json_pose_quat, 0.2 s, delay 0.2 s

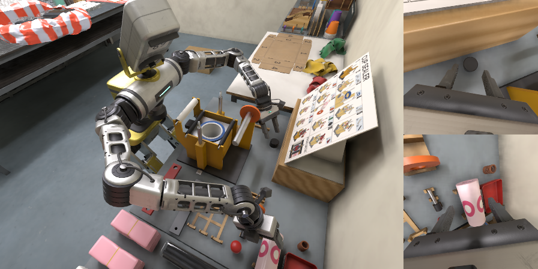R 638 -288 90, 47 0 -88, 88 -1 47, 78. L 548 182 61, 51 -30 -81, -50 -87 1, 56. Base. Camera 565 -502 749, -34 58 -74, 89 46 -5
{"right": {"position": [0.638, -0.288, 0.090], "rotation": [0.169, 0.688, 0.684, 0.173], "gripper": 0.078}, "left": {"position": [0.548, 0.182, 0.061], "rotation": [0.082, 0.920, -0.243, 0.297], "gripper": 0.056}, "base": [0.000, 0.000, 0.000]}

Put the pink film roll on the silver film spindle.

{"right": {"position": [0.653, -0.288, 0.062], "rotation": [0.169, 0.685, 0.687, 0.174]}}
